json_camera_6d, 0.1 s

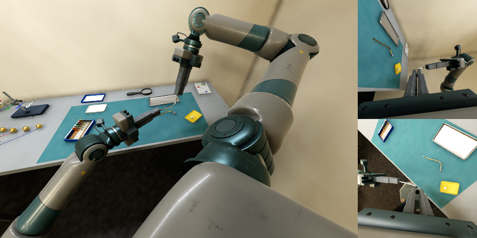R -1 -121 551, -27 84 46, 68 -17 71, 13. L -96 -31 528, 65 -47 59, 4 -76 -65, 4. Camera 530, 0 -70 -71
{"right": {"position": [-0.001, -0.121, 0.551], "rotation": [-0.679, -0.511, 0.527, 0.681, -0.171, 0.712], "gripper": 0.013}, "left": {"position": [-0.096, -0.031, 0.528], "rotation": [-0.755, -0.452, 0.475, 0.044, -0.758, -0.651], "gripper": 0.004}}

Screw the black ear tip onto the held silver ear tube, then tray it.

{"right": {"position": [-0.004, -0.116, 0.555], "rotation": [-0.688, -0.489, 0.536, 0.680, -0.176, 0.712], "gripper": 0.009}, "left": {"position": [-0.096, -0.031, 0.528], "rotation": [-0.755, -0.452, 0.475, 0.044, -0.758, -0.651], "gripper": 0.000}}
